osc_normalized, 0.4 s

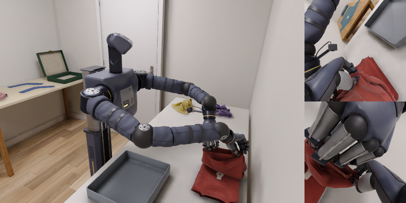R 732 -2 186, 52 9 -85, 2 99 12, 1, tips 18 44 121, 23 61 126, 4 59 125, -13 53 122, -28 55 109. L 593 -8 184, 26 6 -96, -4 100 5, 0, tips 16 -45 121, 22 -60 126, 4 -58 125, -13 -53 121, -28 -54 110. Base. Camera 691 -877 742, -40 84 -36, 90 43 2

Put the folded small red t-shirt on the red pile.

[0.014, -0.168, -0.143, 0.044, -0.008, 0.021, 1.00, 0.000, 0.000, 0.000, 0.000, 0.000, 0.000, 0.000, 0.000, 0.000, 0.000, 0.000, 0.000, 0.000, 0.000, 0.000, 0.006, -0.165, -0.144, 0.034, 0.012, 0.011, 1.00, 0.000, 0.000, 0.000, 0.000, 0.000, 0.000, 0.000, 0.000, 0.000, 0.000, 0.000, 0.000, 0.000, 0.000, 0.000, 0.000, 0.000, 0.000]
